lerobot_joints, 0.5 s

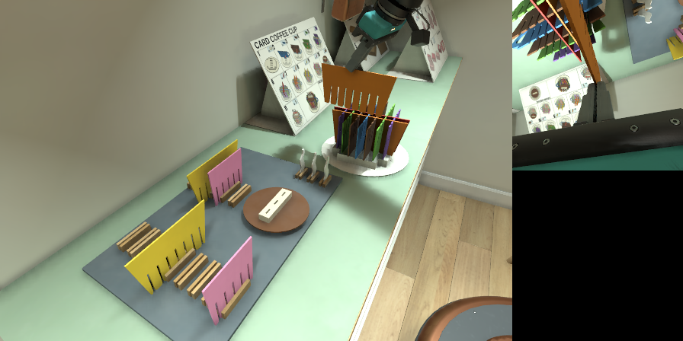R joints 35 -13 106 6 57 -12, 546 -310 250, 45 -21 -87, 42 91 0, 2. Camera 502 420 462, 31 -76 -57, -94 -34 -5
{"j1.pos": 34.6, "j2.pos": -12.6, "j3.pos": 105.8, "j4.pos": 6.1, "j5.pos": 57.4, "j6.pos": -11.8, "grip.pos": 2}

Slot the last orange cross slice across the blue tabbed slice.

{"j1.pos": 47.0, "j2.pos": -11.5, "j3.pos": 106.4, "j4.pos": 18.9, "j5.pos": 60.9, "j6.pos": -39.6, "grip.pos": 0}
